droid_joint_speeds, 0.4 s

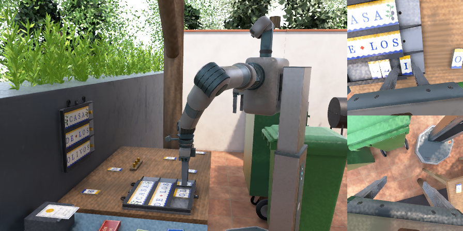R joints 90 88 -94 142 -93 87 -126, 346 -414 1036, 0 0 -100, 0 100 0, 128. L joints 64 98 -114 132 54 -53 -109, 235 507 835, 0 0 -100, 43 -90 0, 46. Torso joints 797. Base. Camera -401 1556 1367, 55 -82 -18, -83 -56 1

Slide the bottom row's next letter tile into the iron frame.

[0.00, -0.01, 0.00, -0.01, 0.00, 0.00, 0.00, 0.00, 0.08, -0.43, 0.19, 0.09, 0.08, -0.36, 0.42, 0.64, 0.000, 0.000, 0.000, 0.000]
